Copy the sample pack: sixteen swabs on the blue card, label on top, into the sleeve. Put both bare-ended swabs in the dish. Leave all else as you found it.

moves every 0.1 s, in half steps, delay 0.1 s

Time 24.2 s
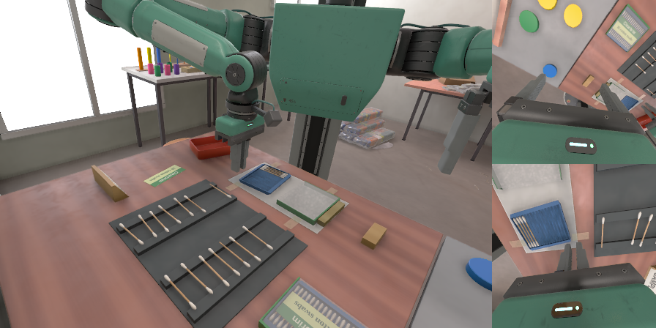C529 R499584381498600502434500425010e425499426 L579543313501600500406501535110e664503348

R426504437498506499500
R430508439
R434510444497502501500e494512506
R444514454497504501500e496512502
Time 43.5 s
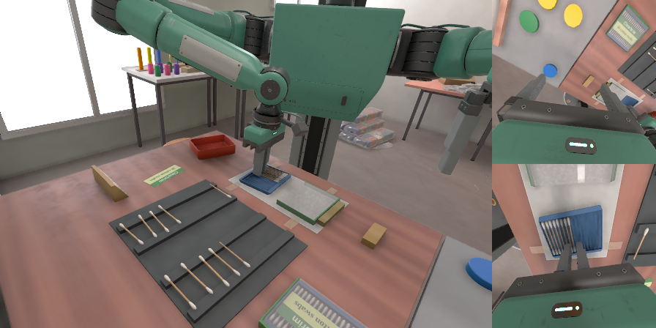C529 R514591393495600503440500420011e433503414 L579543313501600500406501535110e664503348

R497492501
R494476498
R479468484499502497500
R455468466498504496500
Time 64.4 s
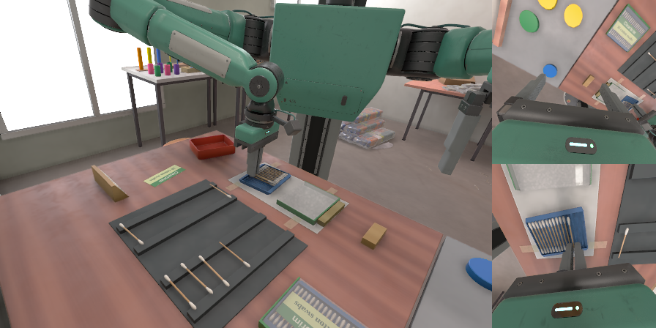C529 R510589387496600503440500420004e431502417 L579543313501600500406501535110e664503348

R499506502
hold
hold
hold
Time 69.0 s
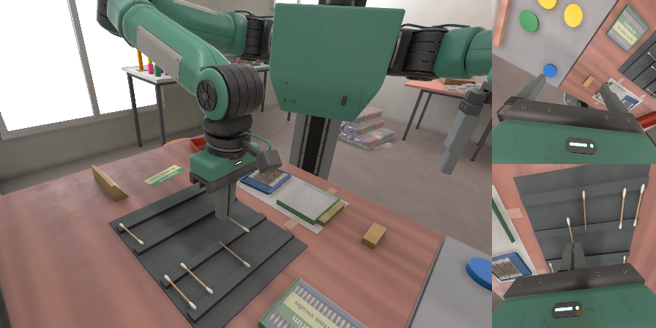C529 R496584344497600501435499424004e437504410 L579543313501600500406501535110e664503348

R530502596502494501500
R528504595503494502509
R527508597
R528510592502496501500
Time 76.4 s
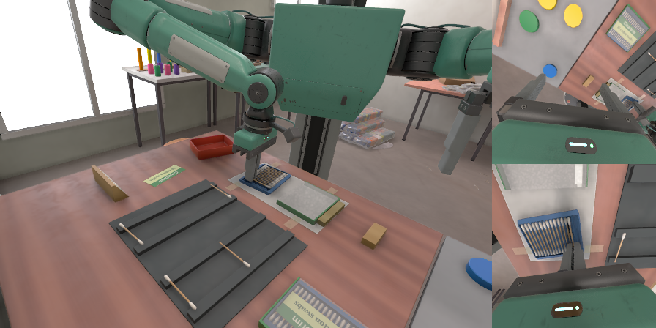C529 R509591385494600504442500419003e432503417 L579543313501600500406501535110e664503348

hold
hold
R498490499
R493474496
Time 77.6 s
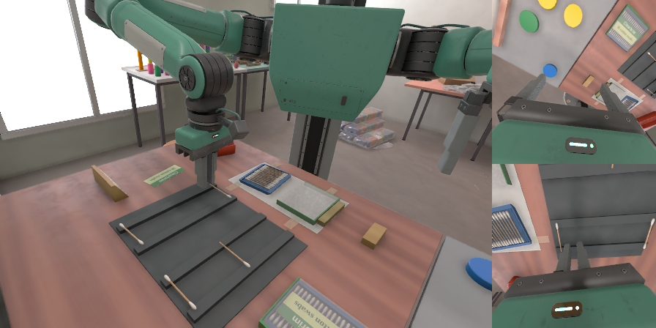C529 R482583363498600502439500421013e423501428 L579543313501600500406501535110e664503348

R419502434e499510497
R420506436498502499500e504514491
R422510437
R426512442497502501500
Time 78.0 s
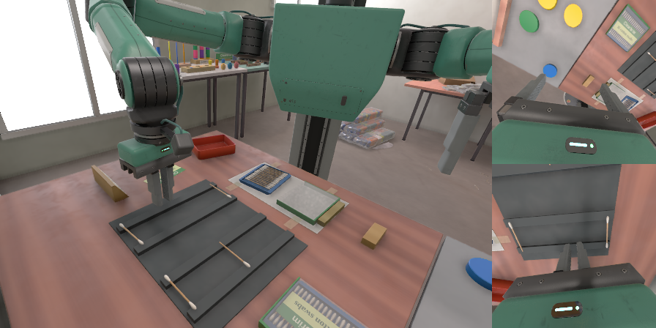C529 R464585348499600502438501422013e422504428 L579543313501600500406501535110e664503348

R439514450
R459518468
R478518483
R492516494
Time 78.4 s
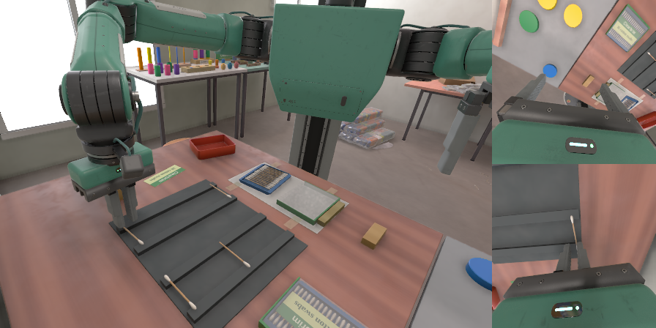C529 R452589339500600501437500422013e424508425 L579543313501600500406501535110e664503348

R500512500
R502504501498500499500
hold
hold
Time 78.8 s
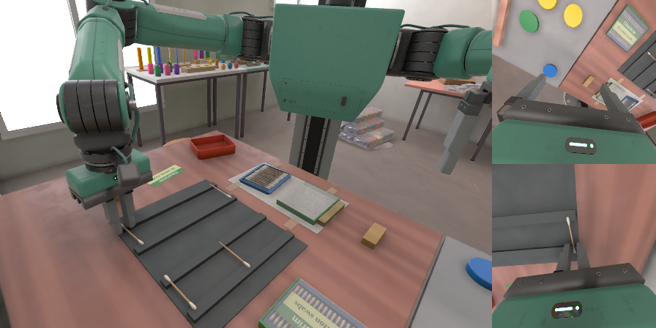C529 R451591338500600500437500422013e424510424 L579543313501600500406501535110e664503348

hold
R501498503500500500497
hold
R501498503500500500497
hold
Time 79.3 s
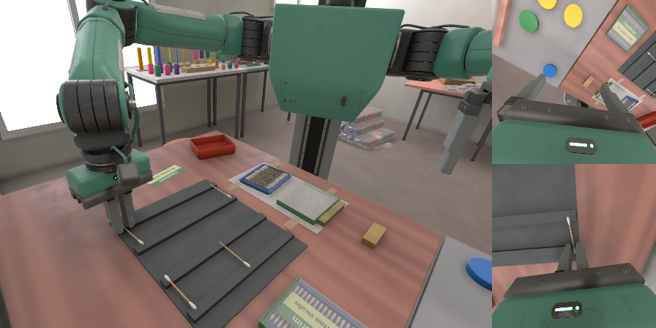C529 R451591338500600500437500422004e424510424 L579543313501600500406501535110e664503348

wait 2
R503490502
R507474507502500501500
R526466522501498503500
R552468544502498504500
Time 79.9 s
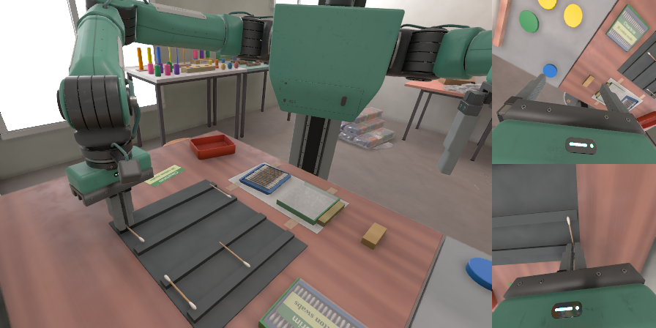C529 R452589339500600501437500422004e424509425 L579543313501600500406501535110e664503348

R570478561e498472511
R580486564503498502500e501474506
R580492567503498502500
R580498567
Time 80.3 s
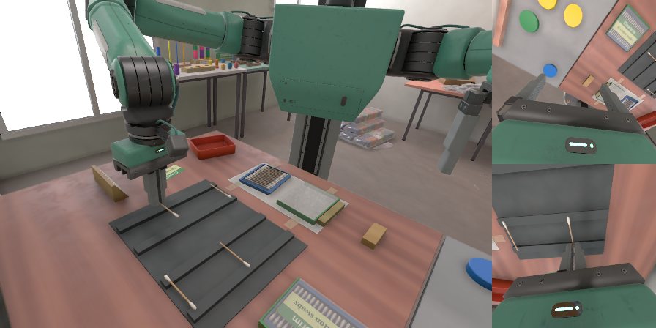C529 R466584350497600502438500421004e423503428 L579543313501600500406501535110e664503348

R580500567502500501500
R580502567503500502500
R581504566
R581506566502498501500e519492474
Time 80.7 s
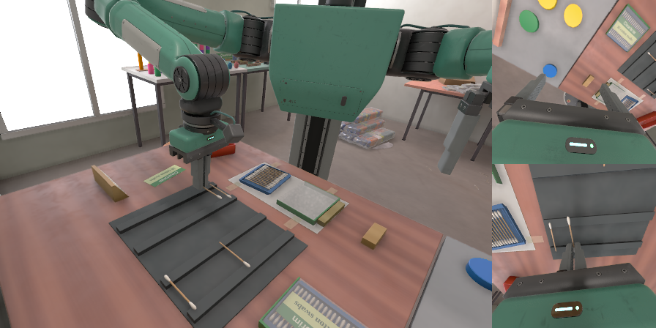C529 R484584365495600503439500421004e424501427 L579543313501600500406501535110e664503348

R579508566e524492470
R574512563
R560516551502500501500
R542518535
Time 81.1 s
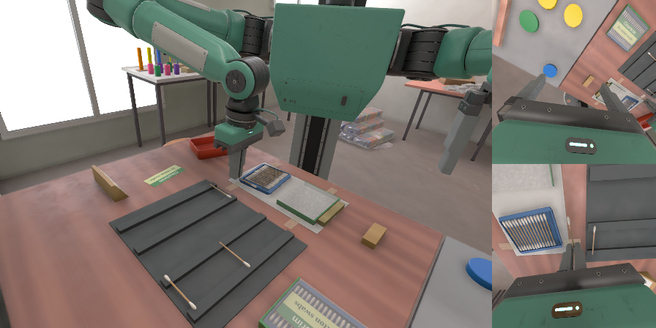C529 R501586379494600504439500420004e429499421 L579543313501600500406501535110e664503348

R523520520
R508520510
R499514504
R499504502
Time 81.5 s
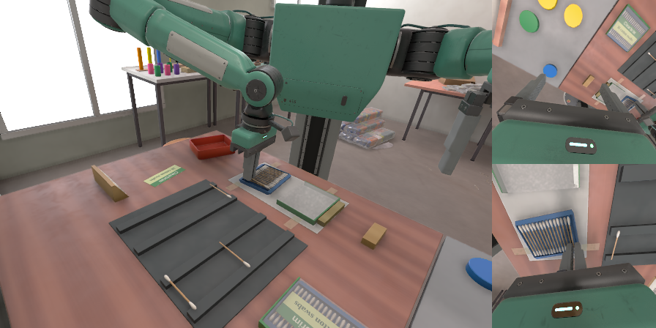C529 R508590384494600504439500421004e431502417 L579543313501600500406501535110e664503348

hold
hold
hold
R499500502500500500509
hold
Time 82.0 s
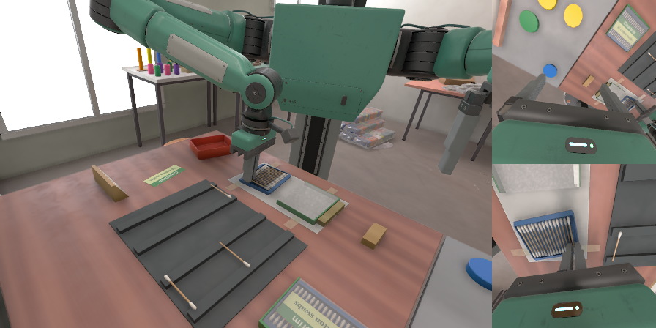C529 R508591384494600505439500420004e431502417 L579543313501600500406501535110e664503348

hold
hold
R500490500
R498476496
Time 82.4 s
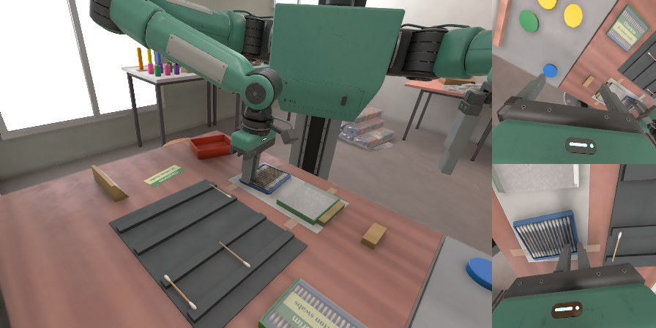C529 R507591384494600505439500420013e431502417 L579543313501600500406501535110e664503348

R489468476498502499500
R478468447498504496500
R469474424498506496500e502492501
R465484415497504498500
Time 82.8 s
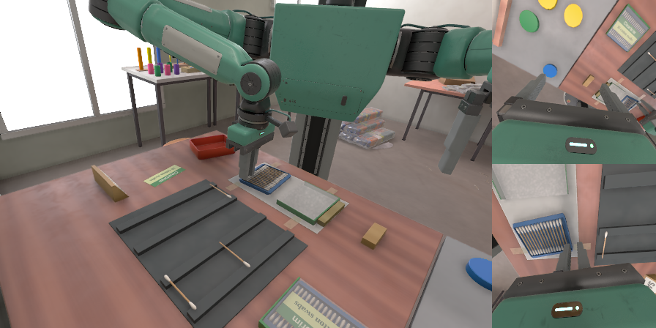C529 R505585377495600504438500421013e430500418 L579543313501600500406501535110e664503348

R465492412497504498500
R463496414
R463496414497502498500
R465498415497504498500
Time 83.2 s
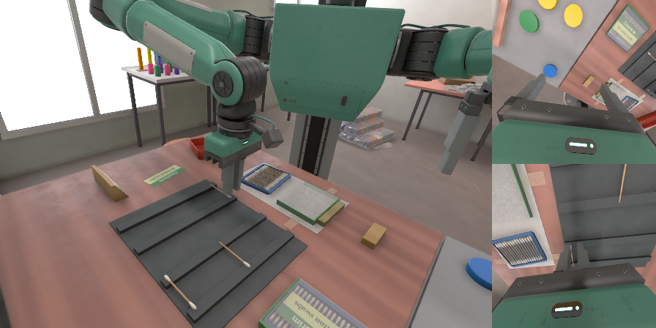C529 R497584358497600503436500423013e432501416 L579543313501600500406501535110e664503348

R463500414e528510468
R465502412497502501500
R465504412496502499500
R463508414497502498500
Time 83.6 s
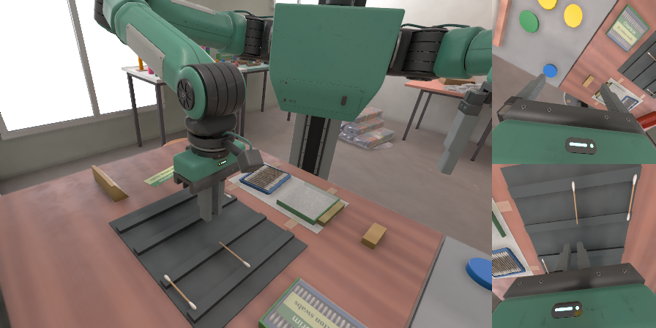C529 R489584338498600502434500425013e437504410 L579543313501600500406501535110e664503348

R465508415498502499500
R469512420497502501500
R474514435497502501500
R481518456
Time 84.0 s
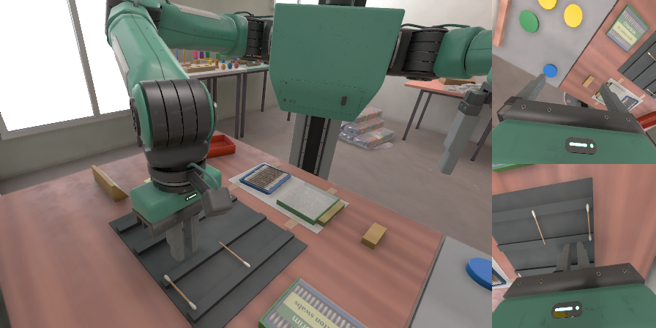C529 R481586319499600501433500426013e445510402 L579543313501600500406501535110e664503348

R489518476
R497518493
R500512500
hold
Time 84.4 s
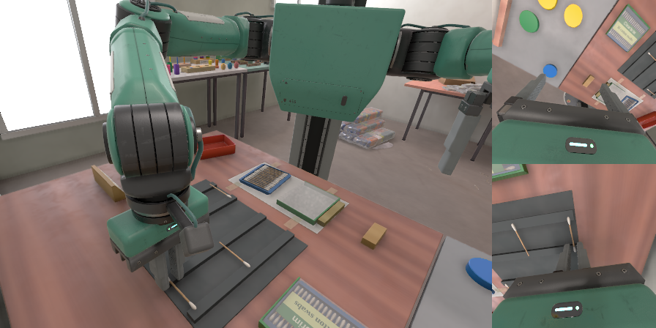C529 R478591312499600501432500426013e450514399 L579543313501600500406501535110e664503348

hold
R499498504
hold
R501498503500500500497
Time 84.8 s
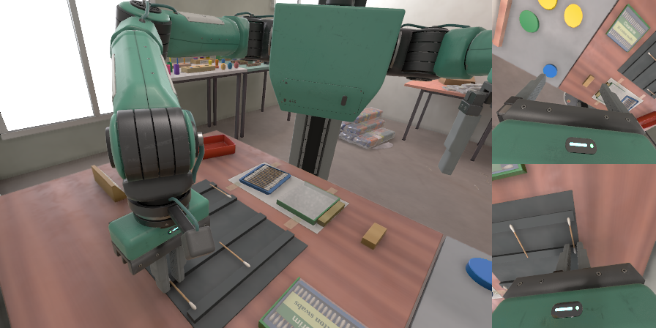C529 R478591312499600501433500426013e450515399 L579543313501600500406501535110e664503348

R501498503500500500496
hold
R499498502498500499497
hold
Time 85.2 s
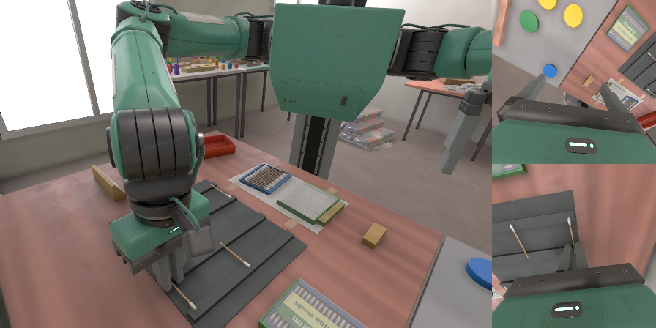C529 R479591312499600501433500426004e450515399 L579543313501600500406501535110e664503348

R498498503500500500500
R501490506
R504474512502498501500
R513466535502496501496
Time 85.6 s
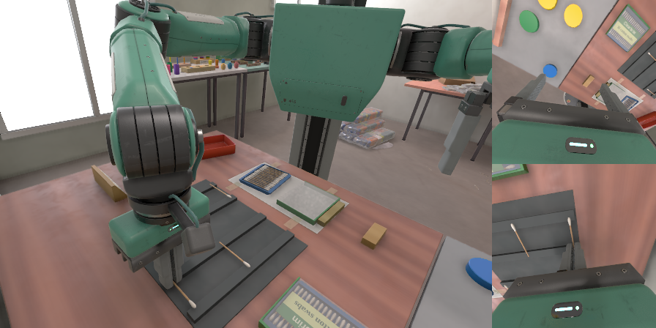C529 R479590313499600501433500426004e450514399 L579543313501600500406501535110e664503348

R525468567501496503500
R533476591502494504500e460464536
R538484602503494502509e462468535
R540492603503496502500e465478535
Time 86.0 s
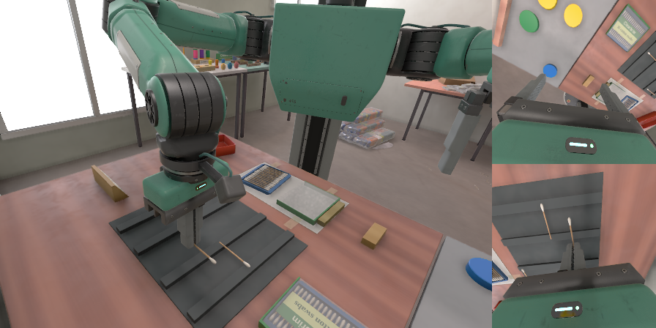C529 R485584328497600501436499423003e443507405 L579543313501600500406501535110e664503348

R540498603503496502500e470486531
R540500603e474486528
R542502604504496501509e479488525
R542504604e485490519
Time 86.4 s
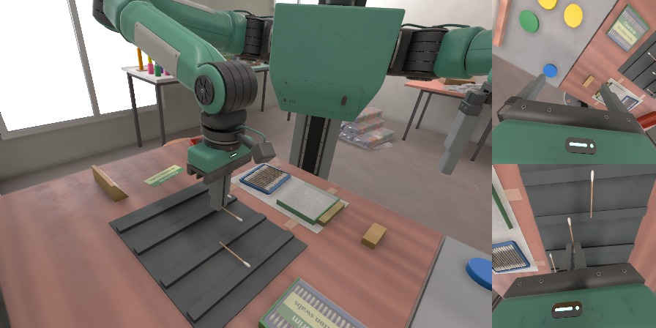C529 R494584350495600503438499422004e435502413 L579543313501600500406501535110e664503348

R542508604502498501500
R539510600502498501500
R537514596
R529516579503498499500
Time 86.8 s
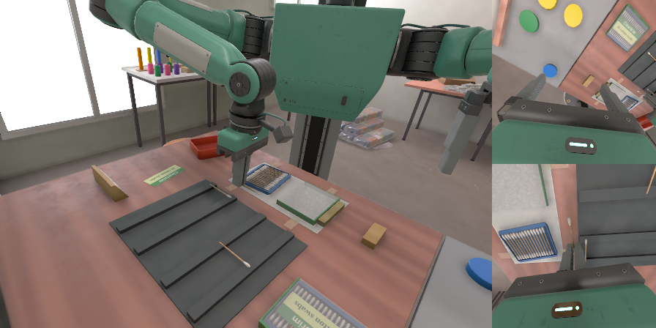C529 R503586372494600503440499420004e432500417 L579543313501600500406501535110e664503348

R521518555
R512520529
R506520513
R501514506e503504495
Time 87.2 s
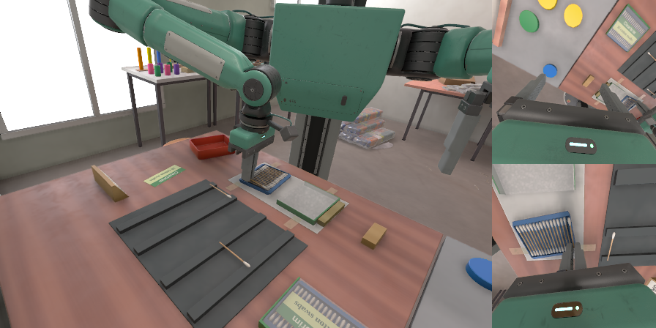C529 R507590382494600504440500420004e431502418 L579543313501600500406501535110e664503348

R499504502
hold
hold
hold
